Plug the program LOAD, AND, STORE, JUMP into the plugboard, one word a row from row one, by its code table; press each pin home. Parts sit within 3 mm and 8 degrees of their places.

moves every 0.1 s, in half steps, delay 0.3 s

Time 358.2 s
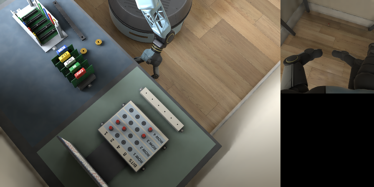C572 R517845384461571441415496552026t500474658i530624657m500524660r470624657e506687427

R500534500e500536500
R500534500e500536500
R500532500e500534500
R499534502e502534501
R500540500e502542501
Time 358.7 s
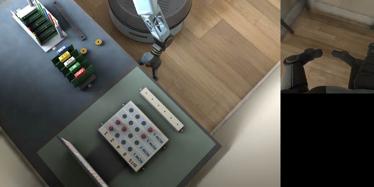C572 R517855384461571441415496552026t500474658i530624657m500524660r470624657e506697427

R500544500e500546500
R500538500e500540500
R500536500e500538500
R500540500e500542500
R500544500e500544500
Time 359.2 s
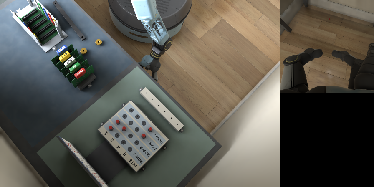C572 R517865384461571441415496552026t500474658i530624657m500524660r470624657e506706427

R500540500e500542500
R500538500e500538500
R500536500e500538500
R500536500e500538500
R500536500e500538500
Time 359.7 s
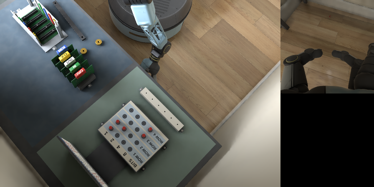C572 R517875384461571441415496552026t500474658i530624657m500524660r470624657e506717427

R499534502e500536500
R499534502e502534501
R500540500e502542501
R500546500e500548500
R500544500e500546500
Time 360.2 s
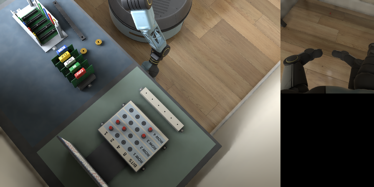C572 R517884384461571441415496552026t500474658i530624657m500524660r470624657e506726427

R500540500e500544500
R500542500e500542500
R500542500e500544500
R500542500e500544500
R500540500e500542500
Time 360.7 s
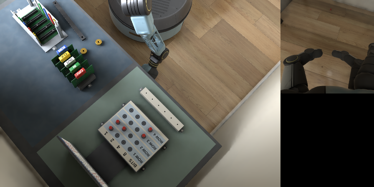C572 R517895385461571441415496552026t500474658i530624657m500524660r470624657e506737427

R500538500e500540500
R500538500e502540501
R500540500e502542501
R500540500e502540501
R500534500e499536502
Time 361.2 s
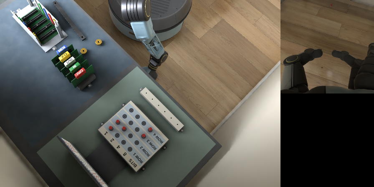C572 R517906384461571441415496552026t500474658i530624657m500524660r470624657e505747427

R500528500e499530502
R498520499
R498514499
Re503508499
hold
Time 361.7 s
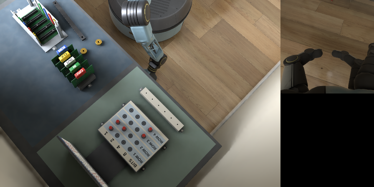C572 R518915385461571441415496552026t500474658i530624657m500524660r470624657e506756428

hold
hold
hold
R485508489503502497500
R466516478509504495500
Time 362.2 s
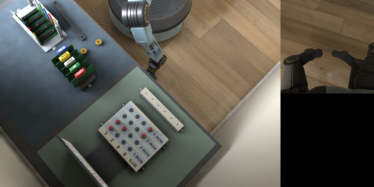C572 R517916384461571441415496552026t500474658i530624657m500524660r470624657e506758428

R444524464515506491500
R432530455519506487500
R421532447524508485500
R419532447525510483500
R429524453523508484500
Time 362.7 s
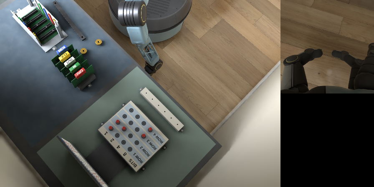C572 R509920379462576447416496554026t500474658i530624657m500524660r470624657e502758429

R443520462517506486500
R452514466516506488500
R455514467516506489500e516510494
R462508468513504490500e498512499
R466508474510504491500e464524506
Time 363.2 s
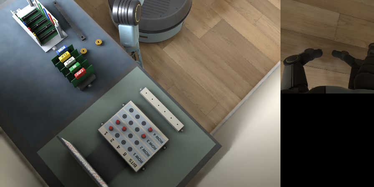C572 R490928367471590467420496560026t500474658i530624657m500524660r470624657e496758430

R466506474510504491500e435528517
R465510476510504491500e415544524
R464510473513504490500e407552533
R458508466514506489500
R452506461515506485500
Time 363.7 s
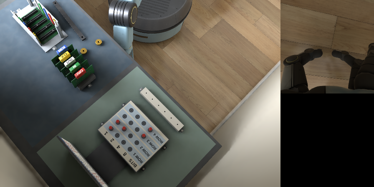C572 R482930361477594477422496563026t500474658i530624657m500524660r470624657e491762431

R450508460515506485500
R452504459515506485500
R457504459515506485500
R456500461515506487500
R463502464512506488500
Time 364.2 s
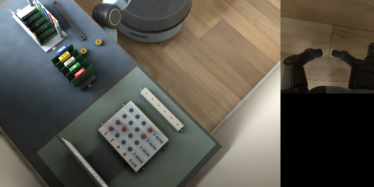C572 R470932351488599492426496567026t500474658i530624657m500524660r470624657e469784440

R475500473509504491500
R488500488
hold
hold
hold
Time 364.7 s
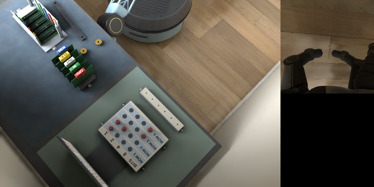C572 R463933344498600503428497569026t500474658i530624657m500524660r470625657e473803441

B502500500
B510500500
B523500500
B538500500
B549500501
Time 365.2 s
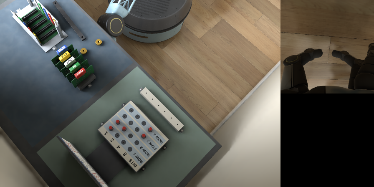C572 R462932343497600502428497569026t500474658i530624657m500524660r470625657e473802439

B558500501
B564500501
B567500500
B567500500
B564500500
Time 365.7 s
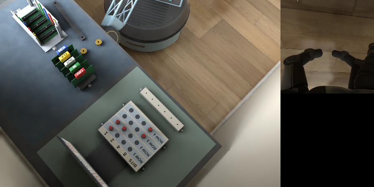C572 R456932322497600502428497569026t500474658i530624657m500524660r470625657e468802422

B557500500
B548500500
B536500500
B523500500
B510500500
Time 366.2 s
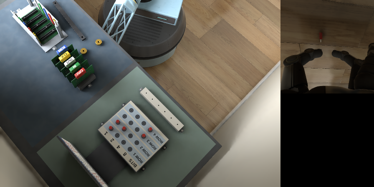C572 R448933291497600502428496569026t500474658i530624657m500524660r470625657e459802390

hold
hold
R498518495
R496538489500502500500
R501552494
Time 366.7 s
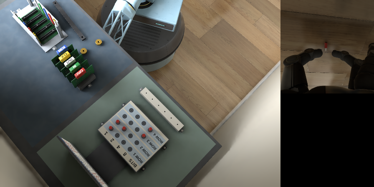C572 R446932283497600502428496569026t500474658i530624657m500524660r470625657e456802380

R499544497
R498528499
hold
hold
hold
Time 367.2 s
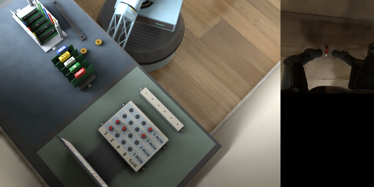C572 R445942282498600503428497570026t500474658i530624657m500524660r470624657e464814380

R501506498
R501512498
R503516499
R500510500
R498504499
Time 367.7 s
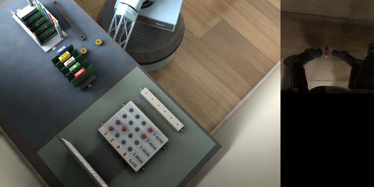C572 R445943282497600502428497570026t500474658i530624657m500524660r470625657e466817380

hold
hold
hold
hold
hold
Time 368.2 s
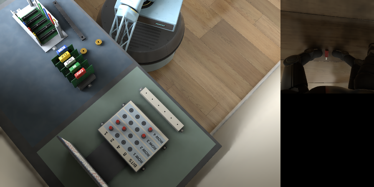C572 R445945282497600502428496570026t500474658i530624657m500524660r470625657e469821380

hold
R501500498
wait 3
Rt500505500m500497500
R500498500t500507500m500495500
Rt500506500
Rt500504500m500495500
Rm500495500
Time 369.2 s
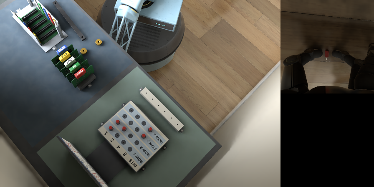C572 R445945282497600502428496570025t500475658i530624657m500523660r470624657e470821380

Rt500502500
Rt500503500m500495500
Rt500504500m500495500
Rt500504500
Rt500504499m500499500
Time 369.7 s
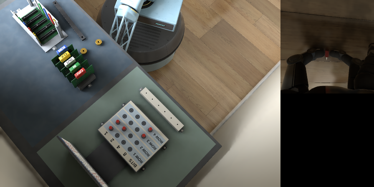C572 R445945282497600502428496570012t500481658i530624657m500516660r470625657e469821380

Rt500500499i500499501m500498499r500499501
Rt500501498i500494505m500495497r500493506
Ri500493506
Rt500503499i500492506m500495498r500492506
Rt500503499i500492506r500492506
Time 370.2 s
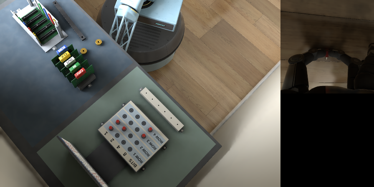C572 R445945282497600502428496570006t500484658i530624657m500513660r470624657e469821380

Ri500492506r500492506
Ri500492505m500495498r500492505
Ri500492505r500492505
Ri500492505r500492505
Ri500493504r500492505
